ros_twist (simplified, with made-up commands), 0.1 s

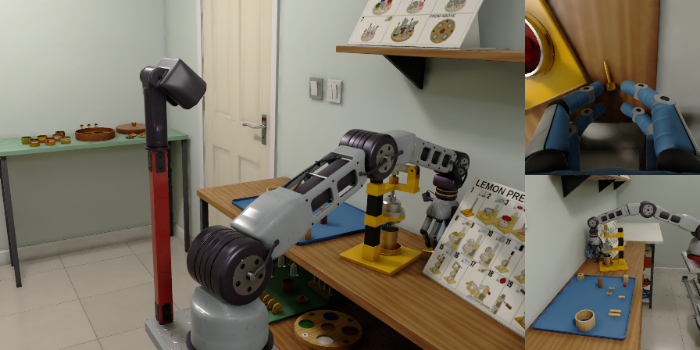R 1062 144 860, 2 5 -100, 99 -10 2, 23, tips 18 -20 146, 18 20 147, -18 20 147, -18 -20 147. Base. Camera -96 -810 1449, 48 83 -26, 87 -50 1

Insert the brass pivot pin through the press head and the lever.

twist: {linear: {x: 0.003, y: -0.016, z: 0.000}, angular: {x: -0.06, y: 0.03, z: 0.48}}
gripper: {position: 0.023}
thumb: {thumb_x: 0.000, thumb_y: 0.000, thumb_z: 0.000}
index: {index_x: 0.000, index_y: 0.000, index_z: 0.000}
middle: {middle_x: 0.000, middle_y: 0.000, middle_z: 0.000}
ring: {ring_x: 0.000, ring_y: 0.000, ring_z: 0.000}
cmd_vel: {linear: {x: 0.000, y: 0.000}, angular: {z: 0.00}}
